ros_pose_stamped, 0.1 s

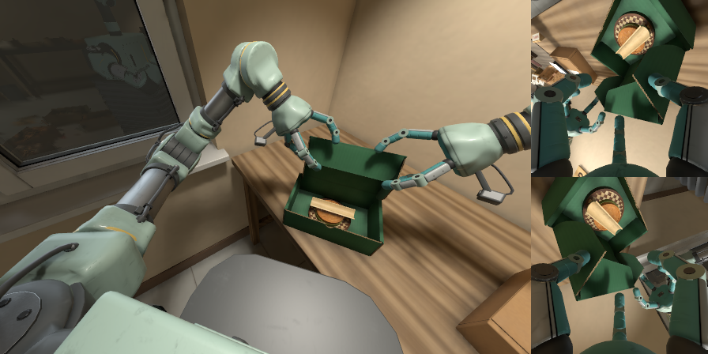R 462 -162 230, 11 67 -74, -27 73 62, 91, tips 0 -55 146, 46 26 147, -46 27 147. L 481 2 229, -4 -67 -74, 44 65 -62, 90, tips 0 54 146, 45 -26 147, -45 -26 147. Base. Camera 104 22 495, 68 20 -70, 29 -96 0
right_pose: {position: {x: 0.4620, y: -0.1617, z: 0.2302}, orientation: {x: -0.110, y: 0.925, z: 0.349, w: 0.103}}
right_gripper: {position: 0.0908}
right_thumb: {thumb_x: 0.0000, thumb_y: -0.0546, thumb_z: 0.1461}
right_index: {index_x: 0.0457, index_y: 0.0262, index_z: 0.1466}
right_middle: {middle_x: -0.0458, middle_y: 0.0266, middle_z: 0.1468}
left_pose: {position: {x: 0.4812, y: 0.0017, z: 0.2290}, orientation: {x: 0.217, y: 0.907, z: -0.354, w: 0.062}}
left_gripper: {position: 0.0897}
left_thumb: {thumb_x: 0.0000, thumb_y: 0.0539, thumb_z: 0.1463}
left_index: {index_x: 0.0455, index_y: -0.0260, index_z: 0.1468}
left_middle: {middle_x: -0.0452, middle_y: -0.0261, middle_z: 0.1471}
base: {forward: 0.0000, left: 0.0000, turn_left: 0.000}

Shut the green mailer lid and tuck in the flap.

right_pose: {position: {x: 0.4484, y: -0.1592, z: 0.2243}, orientation: {x: -0.064, y: 0.907, z: 0.404, w: 0.097}}
right_gripper: {position: 0.0988}
right_thumb: {thumb_x: 0.0000, thumb_y: -0.0591, thumb_z: 0.1466}
right_index: {index_x: 0.0497, index_y: 0.0287, index_z: 0.1466}
right_middle: {middle_x: -0.0497, middle_y: 0.0286, middle_z: 0.1468}
left_pose: {position: {x: 0.4682, y: 0.0030, z: 0.2232}, orientation: {x: 0.170, y: 0.894, z: -0.410, w: 0.052}}
left_gripper: {position: 0.0981}
left_thumb: {thumb_x: 0.0000, thumb_y: 0.0584, thumb_z: 0.1463}
left_index: {index_x: 0.0494, index_y: -0.0285, index_z: 0.1468}
left_middle: {middle_x: -0.0496, middle_y: -0.0286, middle_z: 0.1470}
